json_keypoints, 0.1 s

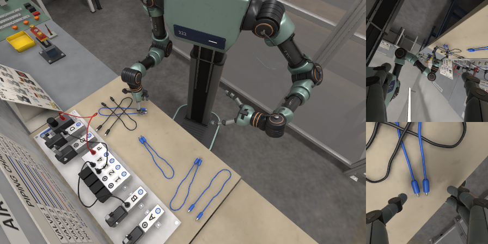R 316 -224 867, -5 6 -100, -96 -29 3, 74, tips 0 -46 146, 12 45 147, -12 45 146. L 302 188 1062, -23 -91 -34, 93 -10 -36, 126, tips 0 75 145, 12 -74 147, -12 -74 147. Base. Camera 833 212 1780, -48 -18 -86, -39 92 2
{"right": {"points": [321.7, -231.1, 986.9, 360.8, -210.1, 865.9, 270.6, -237.3, 868.8], "thumb": [0.0, -46.2, 145.6], "index": [11.5, 45.0, 146.5], "middle": [-11.5, 45.1, 146.4]}, "left": {"points": [329.7, 297.4, 1103.4, 369.5, 181.1, 1035.5, 234.2, 195.5, 1088.5], "thumb": [0.0, 75.1, 145.5], "index": [11.5, -74.1, 146.5], "middle": [-11.5, -74.1, 146.5]}, "base": [0.0, 0.0, 0.000]}

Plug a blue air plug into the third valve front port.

{"right": {"points": [316.4, -233.8, 984.3, 353.3, -215.5, 862.3, 263.7, -242.4, 867.1], "thumb": [0.0, -46.2, 145.7], "index": [11.5, 45.0, 146.6], "middle": [-11.5, 45.0, 146.4]}, "left": {"points": [329.7, 297.5, 1103.3, 369.6, 181.2, 1035.4, 234.3, 195.5, 1088.5]}}
